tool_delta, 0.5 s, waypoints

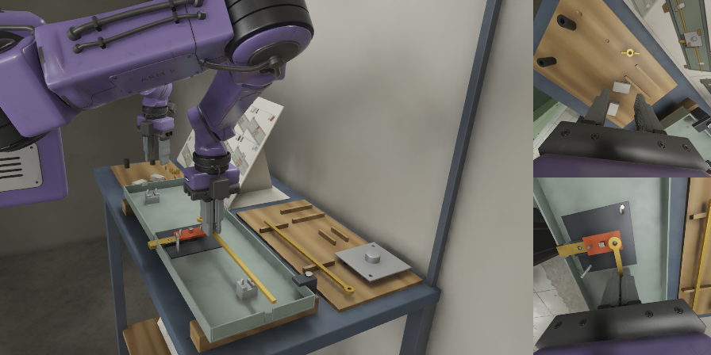R -88 395 742, 0 100 0, 87 0 49, 7. L -297 405 1163, 0 100 0, 88 0 -48, 45. Base. Camera 483, 2 36 93, 100 -5 0

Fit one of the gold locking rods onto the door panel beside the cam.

R499499509500499501493 L500500500
